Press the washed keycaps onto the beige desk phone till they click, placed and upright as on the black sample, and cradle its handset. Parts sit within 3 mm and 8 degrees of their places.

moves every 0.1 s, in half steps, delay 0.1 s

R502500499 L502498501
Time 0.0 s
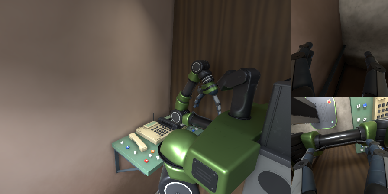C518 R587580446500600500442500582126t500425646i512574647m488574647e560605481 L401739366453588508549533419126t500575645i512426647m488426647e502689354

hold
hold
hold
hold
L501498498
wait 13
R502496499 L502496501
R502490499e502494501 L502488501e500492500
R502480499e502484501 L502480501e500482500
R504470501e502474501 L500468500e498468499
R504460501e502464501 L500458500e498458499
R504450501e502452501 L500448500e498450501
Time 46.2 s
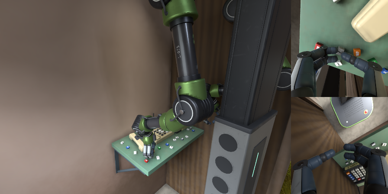C518 R608617473500600500404500473018t500482630i512517631m488517630e657533421 L510647433513599489540505592005t500512630i512488632m488490630e541546365

Lt500498499i500502499m500499500
Lt500495498i500504499m500500499
Lm500500499
Li500505498
Lt500496498
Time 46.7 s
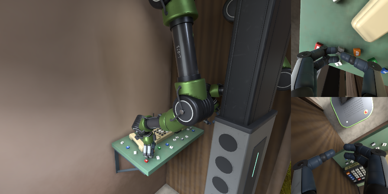C518 R608617473500600500404500473018t500482630i512517631m488517630e657533421 L510647433513599489540505592003t500511629i512488632m488493630e541546365

Li500506497m500501499
Lt500495498
L500498500
L502482507498506499500
L506456518500518500500
L513434545500544500500
L524424573500574500500
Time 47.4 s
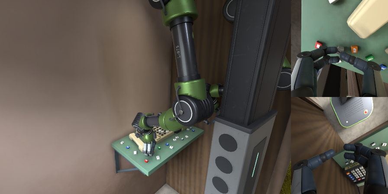C518 R608617473500600500404500473018t500482630i512517631m488517630e657533421 L511643434513598488545505589002t500510629i512487632m488494629e541546364

L533436602500602500500t500495497i500508496m500502500
L539458620498620499500
L542480629498630499500
L543492633499634498500
L546498632499634498500
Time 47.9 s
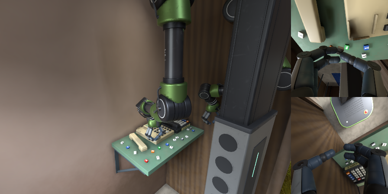C518 R608616473500600500404500473018t500482630i512517631m488517630e657533421 L517634455500598483593507536001t500510629i512487632m488496629e527550377

L545502628499628498500
L542506608499610498500
L532508581499584498500
L522506551501554498500
L510502525501530498500
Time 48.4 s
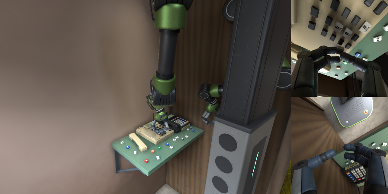C518 R608617473500600499404500473018t500482630i512517631m488517630e657533421 L524635477488598486592506460001t500510629i512487632m488496629e521548410

hold
hold
hold
hold
L501506498500506500500
L499512498500512500500
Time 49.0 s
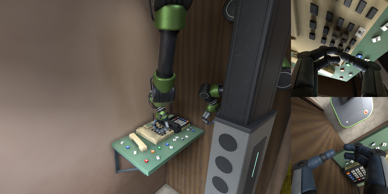C518 R608617473500600499404500473018t500482630i512517631m488517630e657533421 L525635479487598488588505452001t500510629i512487632m488496629e522547415

L499514498500514500500
L499512498
hold
hold
hold
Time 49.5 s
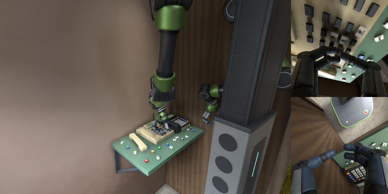C518 R608617473500600499404500473018t500482630i512517631m488517630e657533421 L525638479486598488584505446001t500510629i512487632m488496629e522546417

hold
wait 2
L501498496
hold
hold
L501500496
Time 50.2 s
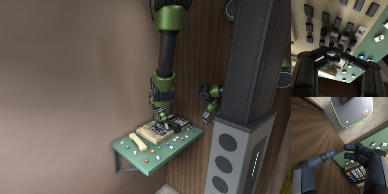C518 R608617473500600499404500473018t500482630i512517631m488517630e657533421 L525638479486598489584505446001t500510629i512487632m488496629e522546416

hold
hold
Lt500498499i500504498
L501500496502500501500t500501500i500501500
L501492496505502505500t500502500i500499500m500498500
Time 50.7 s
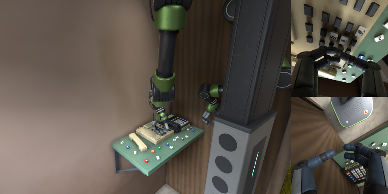C518 R608617473500600499404500473018t500482630i512517631m488517630e657533421 L525638479486598489584505446001t500510629i512487632m488496629e522546416

L501484498509502513500t500503500i500497500m500497500
L492482506512504518500t500504500i500496500m500495500
L484490512512504518500t500504500i500497499m500492500
L482510512509502513500i500499499m500493501
L490528508i500501499m500494502
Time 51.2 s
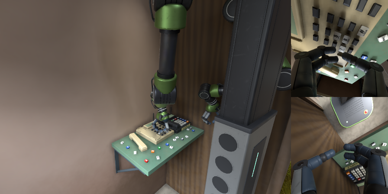C518 R608617473500600499404500473018t500482630i512517631m488517630e657533421 L524636480479598494583515445009t500514629i512484632m488491629e523547412

L495532503t500501500
L498522501t500502501i500501499
L498500501t500504503
L496482501t500505505
L496478501499500502500t500506506
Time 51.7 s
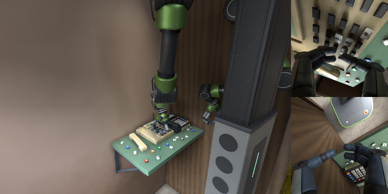C518 R608617473500600500404500473018t500482630i512517631m488517630e657533421 L523638481476597497582518446011t500513626i512485631m488485631e523547414

Lt500505505
Lt500501501
Lt500499499
Lt500498498
hold
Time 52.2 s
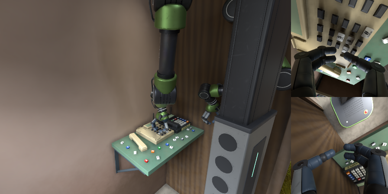C518 R608617473500600499404500473018t500482630i512517631m488517630e657533421 L522636481475597496582519445015t500518631i512485630m488485631e523547412

L499496496500506500500t500505499i500494500m500494500
L499492489501516498500
L499488479502536499500
L500488463502562499500
L499492448501588498500
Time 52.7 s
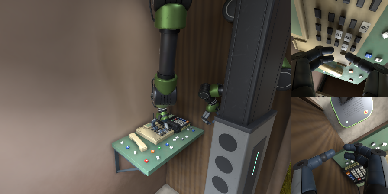C518 R608617473500600499404500473018t500482630i512517631m488517630e657533421 L522634480476597500575519436025t500522629i512479631m488480631e523548410

L498496435498608499500
L498498429494620500500
L497498427491626502500
L497498427489628503500
L497500427488628505500
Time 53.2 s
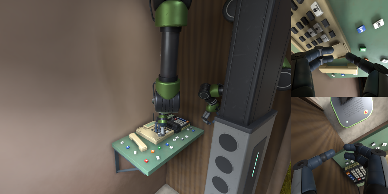C518 R608617473500600499404500473018t500482630i512517631m488517630e657533421 L522634467482597515509517402025t500522629i512479631m488479631e524550396

L496510429486624507500
L497528433486616507500
L498546444488598507500
L499558458490572506500
L498550475493546504500
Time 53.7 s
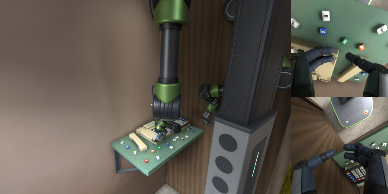C518 R608617473500600500404500473018t500482630i512517631m488517630e657533421 L522637455491598517439509421026t500522629i512479631m488479631e522550380

L499532487
hold
hold
hold
hold
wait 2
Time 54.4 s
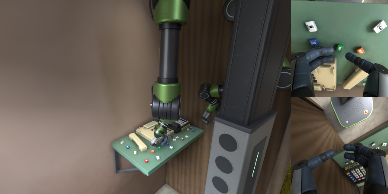C518 R608617473500600500404500473018t500482630i512517631m488517630e657533421 L522644452493599516424505435026t500522629i512479631m488479631e522550379

hold
L499500502
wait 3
L500510500t500496500i500504500m500504500
L500518500501502498500t500495500i500505500m500505500
L500522500t500495500i500505500m500505500
